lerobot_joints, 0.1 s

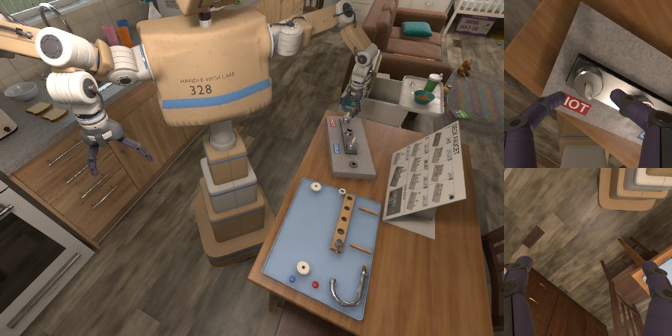R joints 150 49 -128 127 -77 35 69, 295 -337 1163, 0 0 -100, 0 100 0, 126, tips 0 -74 146, 0 74 147. L joints 78 115 -126 82 -43 11 -116, 4 686 873, 0 1 -100, 100 7 0, 52, tips 0 35 146, 0 -34 146. Torso joints 594. Base. Camera 845 -133 1663, -62 20 -76, 33 94 -2
{"right_j1.pos": 149.7, "right_j2.pos": 49.0, "right_j3.pos": -128.3, "right_j4.pos": 126.7, "right_j5.pos": -77.3, "right_j6.pos": 34.6, "right_j7.pos": 68.8, "right_grip.pos": 100, "right_thumb_x.pos": 0.0, "right_thumb_y.pos": -74.4, "right_thumb_z.pos": 146.1, "right_index_x.pos": 0.0, "right_index_y.pos": 73.7, "right_index_z.pos": 146.7, "left_j1.pos": 77.6, "left_j2.pos": 114.6, "left_j3.pos": -125.7, "left_j4.pos": 81.6, "left_j5.pos": -43.3, "left_j6.pos": 11.1, "left_j7.pos": -115.8, "left_grip.pos": 42, "left_thumb_x.pos": 0.0, "left_thumb_y.pos": 34.6, "left_thumb_z.pos": 146.3, "left_index_x.pos": 0.0, "left_index_y.pos": -34.4, "left_index_z.pos": 146.2, "t1.pos": 593.5, "forward.pos": 0.0, "left.pos": 0.0, "turn_left.pos": 0.0}

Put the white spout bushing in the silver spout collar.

{"right_j1.pos": 149.6, "right_j2.pos": 48.8, "right_j3.pos": -128.2, "right_j4.pos": 126.6, "right_j5.pos": -77.3, "right_j6.pos": 34.7, "right_j7.pos": 68.8, "right_grip.pos": 100, "right_thumb_x.pos": 0.0, "right_thumb_y.pos": -74.4, "right_thumb_z.pos": 146.1, "right_index_x.pos": 0.0, "right_index_y.pos": 73.6, "right_index_z.pos": 146.8, "left_j1.pos": 77.7, "left_j2.pos": 114.3, "left_j3.pos": -125.9, "left_j4.pos": 81.1, "left_j5.pos": -43.4, "left_j6.pos": 11.5, "left_j7.pos": -115.8, "left_grip.pos": 42, "left_thumb_x.pos": 0.0, "left_thumb_y.pos": 34.6, "left_thumb_z.pos": 146.3, "left_index_x.pos": 0.0, "left_index_y.pos": -34.7, "left_index_z.pos": 146.2, "t1.pos": 593.5, "forward.pos": 0.0, "left.pos": 0.0, "turn_left.pos": 0.0}
